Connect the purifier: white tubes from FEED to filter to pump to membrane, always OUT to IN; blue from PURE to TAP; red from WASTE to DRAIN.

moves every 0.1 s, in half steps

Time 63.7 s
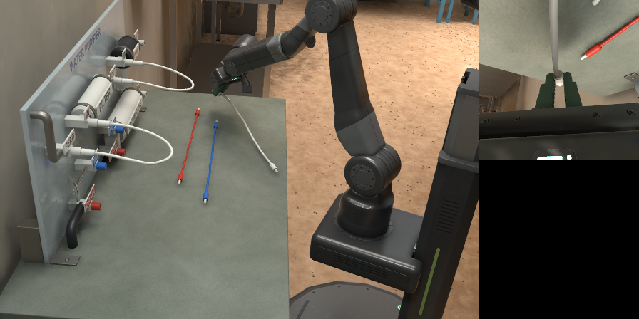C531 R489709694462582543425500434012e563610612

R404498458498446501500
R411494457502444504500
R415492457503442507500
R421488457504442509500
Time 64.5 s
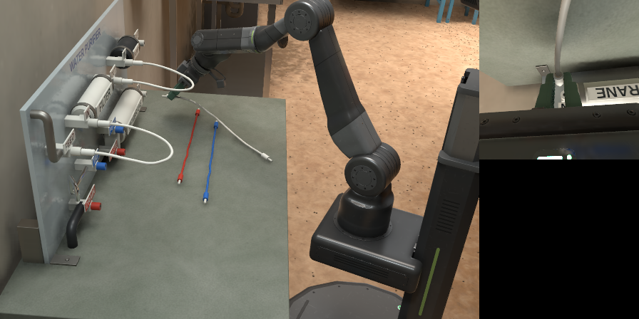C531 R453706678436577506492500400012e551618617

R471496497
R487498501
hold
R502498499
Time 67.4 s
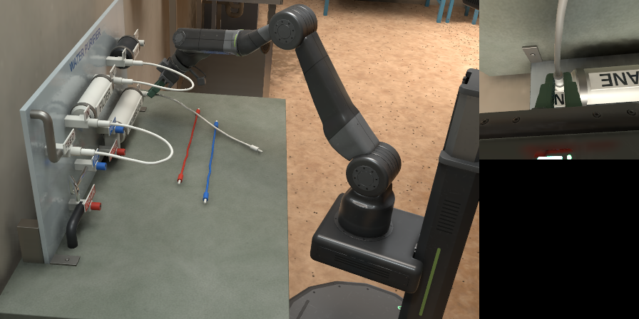C531 R439705679434576503495500400012e541625620

hold
R483498501502500504500
R489498500501500502500
R496498500503500501500
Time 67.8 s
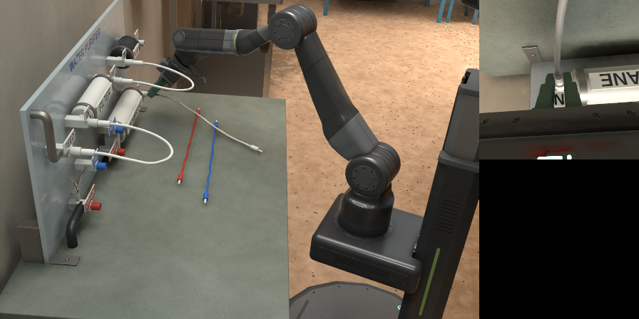C531 R439705679435576503495500400012e541625620

R502498499502500499500
R504498498
hold
R506498498
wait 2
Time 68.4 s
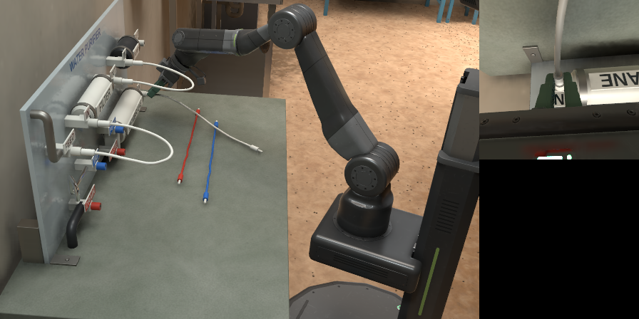C531 R439705679435576503495501400012e542624620

R504498498500500500518
R502498499
hold
hold
hold
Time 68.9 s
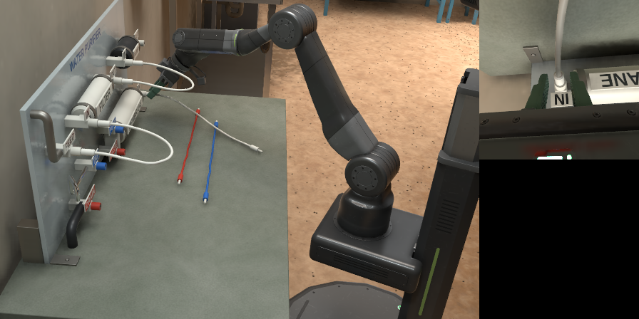C531 R439705679435576503495500400030e542624620

hold
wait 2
R510488498
R522476495500498500500
R538458488499488498500
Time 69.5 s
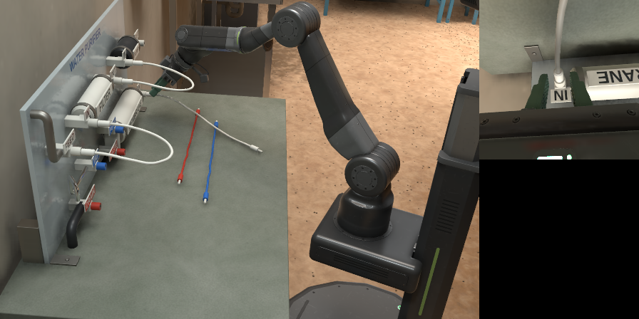C531 R442702678435576502497500400030e544623619

R552450478501474497500
R562456466501456497500
R565472453500442496500
R565486449502434495500
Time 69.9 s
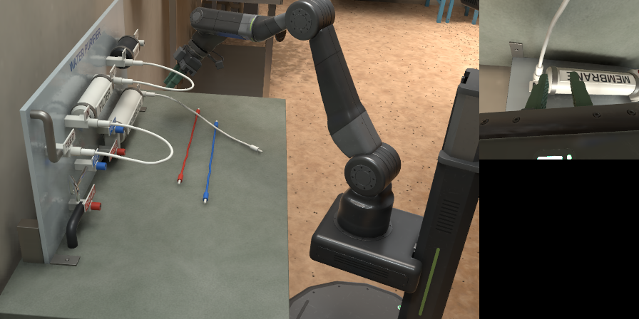C531 R455694671440578481532501405030e552618619

R569498447503430497500
R573508448501430497500
R578514448499430498500
R581520451499430498500
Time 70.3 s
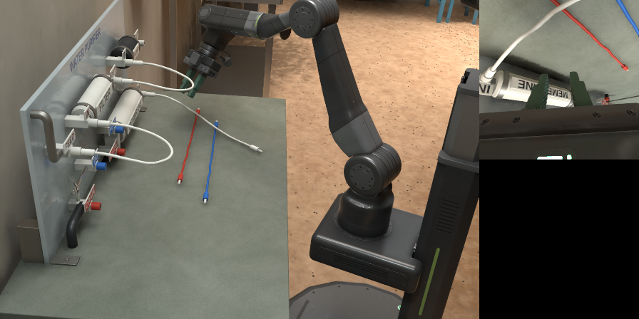C531 R471696660458579455574502433030e555617620

R582524453499430498500
R584526452501432497500
R587528453501432497500
R587524455499430498500
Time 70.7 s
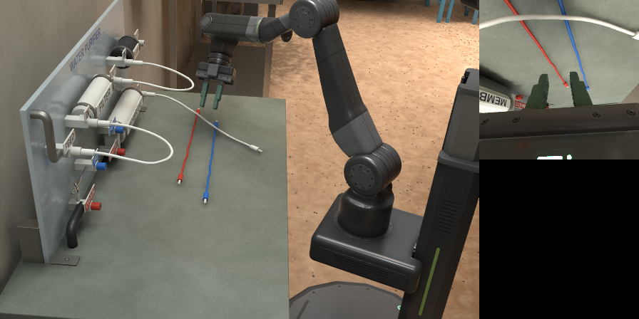C531 R489702650486580441598501478030e555617621

R585522456499430498500
R585520456501430497500
R586516457504432498500
R585512460504432498500
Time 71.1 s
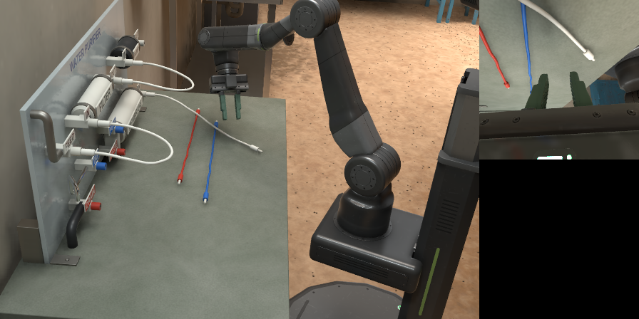C531 R507705641516580443596501529030e555615616

R580510464502434499500
R566510470502444499500
R551510477502456499500
R530516488502472499500
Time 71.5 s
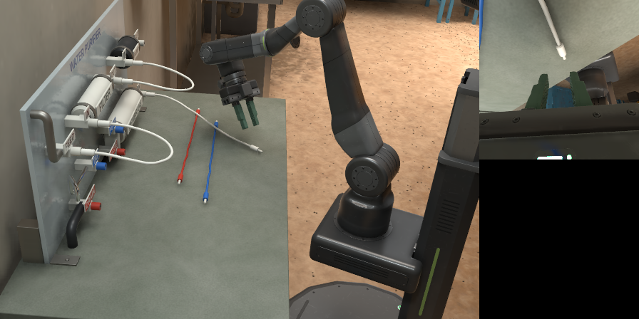C531 R520708635537581454578500562030e557612609

R511518495
R504512498
R502504499500500500500
hold
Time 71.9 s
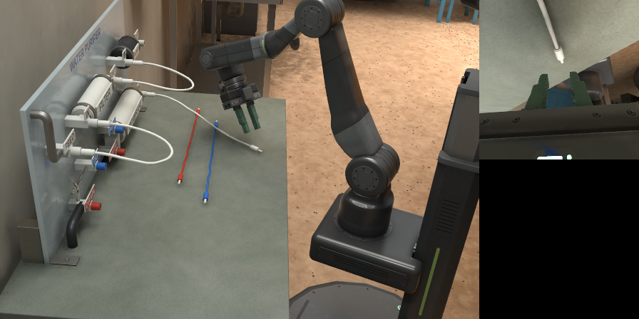C531 R521710635538581455577500564030e557612609

hold
R510516492496500495500
R516534487491498493500
R514548488491498495500
R508550492497500497500
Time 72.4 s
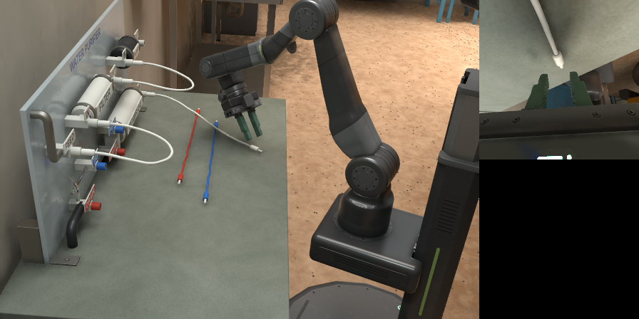C531 R523717633541577452576500565030e553615611

R503542497499500498500
R502528499
R502516499
R502508499
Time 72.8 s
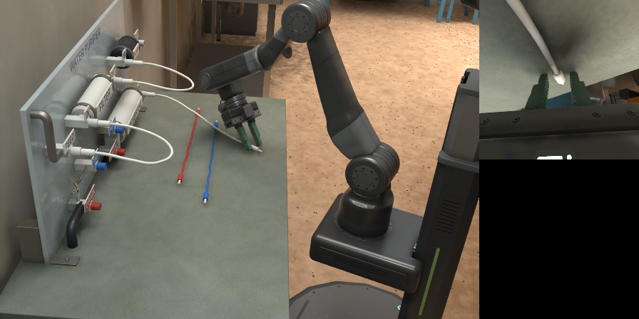C531 R523724633542577451576500565030e549617613

hold
hold
R502498499500500500470
hold
hold
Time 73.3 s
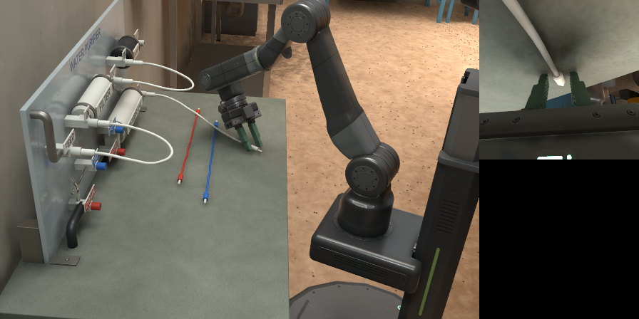C531 R523724633542577451576500565026e549617614

hold
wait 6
R502500499
hold
hold
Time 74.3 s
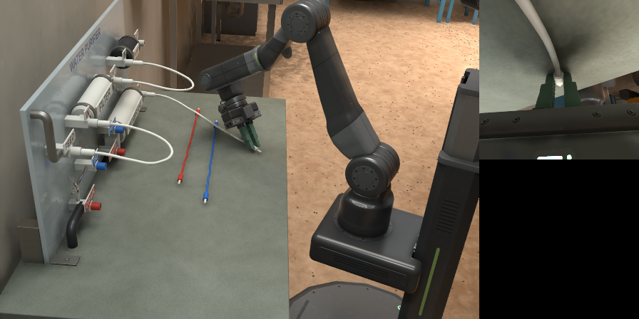C531 R523724633542577451576500565012e549617614

R502486499
R498470501500504500500
R483452507500522500500
R467440514500540500500
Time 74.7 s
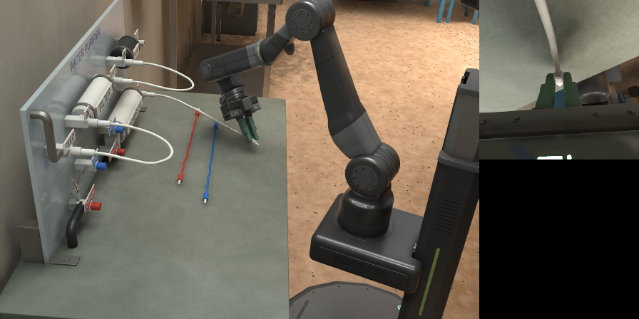C531 R521717634536577447583499556012e552616613

R451436523499556498500
R438436528499566498500
R431440533501568497500
R430442536502568499500
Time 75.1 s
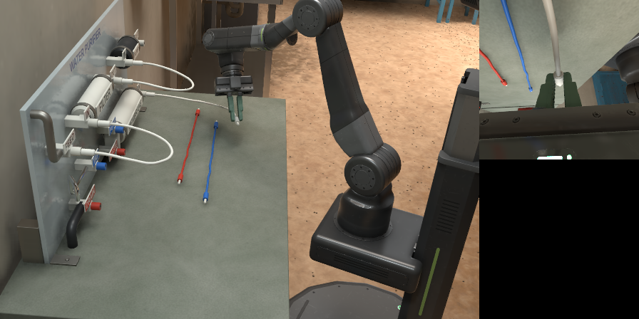C531 R507704641509577436599498512012e557615617

R427444539502568499500
R426444542501568497500
R425446542501568497500
R425448544501568497500
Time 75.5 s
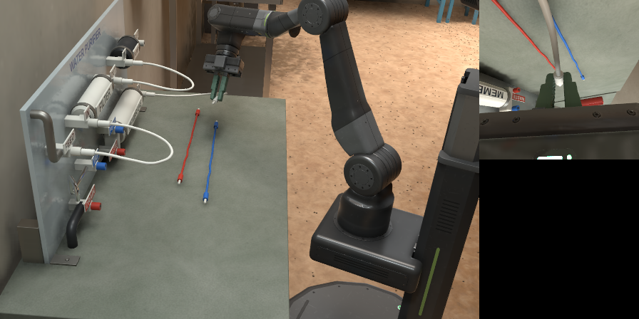C531 R490692650479577440592496461012e560614618

R426446546501568497500
R427446548502568499500
R429446549503568501500
R432446550503568501500
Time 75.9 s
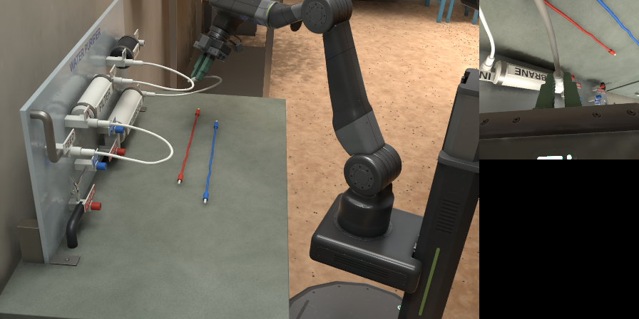C531 R474680661453578459561495421012e562612617

R435444551503570501500
R437444552503568503500
R441444551503566503500
R444448547505562502500
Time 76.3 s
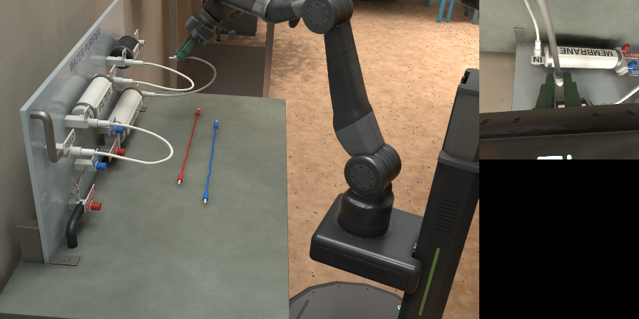C531 R461668673439578488516497401012e562611613

R445458538505550502500
R449472528505534502500
R459486515503518501500
R474494504
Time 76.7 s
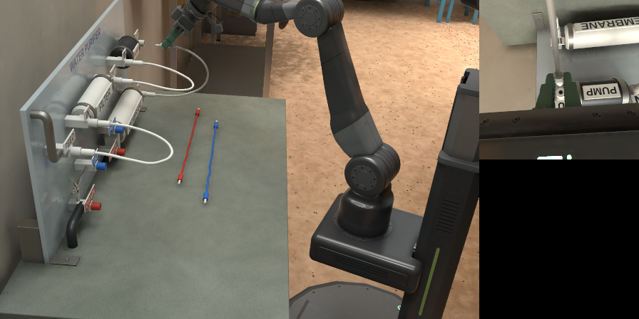C531 R450663678437578503494499400012e557613613

R487498499
hold
hold
hold
R489496500
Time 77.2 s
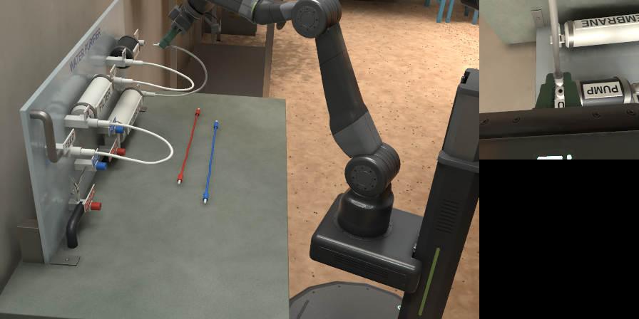C531 R449663678437577503494499400012e555614613

R477492501501498502500
R472496501
R478498500
R485498500
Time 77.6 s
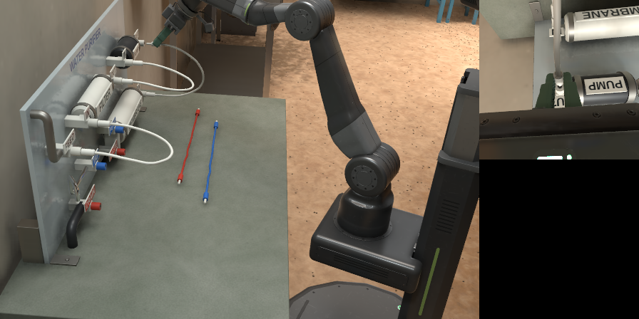C531 R444662679436577503495499400012e551617615

R487498501
R489496500
R491498499
hold
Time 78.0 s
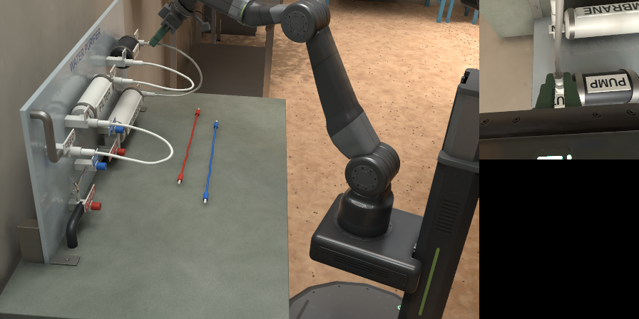C531 R442662679437577503495499400012e549618616

hold
hold
R493498499
R487498499
R482498499502500504500
